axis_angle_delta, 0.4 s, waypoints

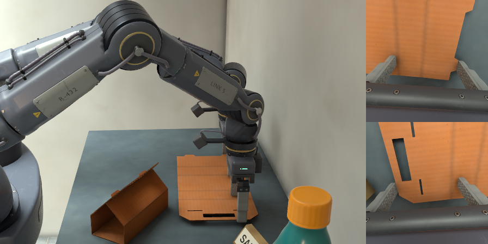R 594 -143 21, -1 -4 -100, 26 97 -4, 110. L 654 71 18, 1 2 -100, 25 97 2, 110. Base. Camera 209 -1032 581, 26 90 -36, 96 -28 0

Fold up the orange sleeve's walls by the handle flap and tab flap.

right position: -0.2 -0.6 -0.2; rotation: 0.97 -0.23 0.06 3.3
left position: 0.1 0.5 -0.1; rotation: -0.95 0.31 0.00 2.6
base: 0.0 0.0 0.0
